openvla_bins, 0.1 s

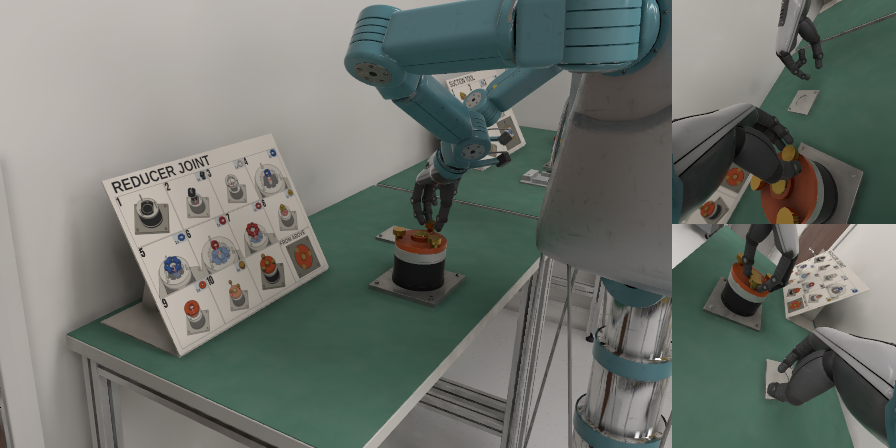R 237 -57 1527, -3 94 35, -88 15 -45, 10, tips 16 29 124, 15 65 126, 7 43 74. L 189 -6 1341, -3 93 36, 48 33 -82, 26, tips 15 -26 124, 24 -67 125, 6 -67 125. Base. Camera 589, 3 -93 -36

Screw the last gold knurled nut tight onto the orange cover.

128 128 128 128 128 128 28 128 128 128 128 128 128 128 128 128 127 128 128 129 90 113 69 128 128 128 128 128 128 128 128 128 128 128 128
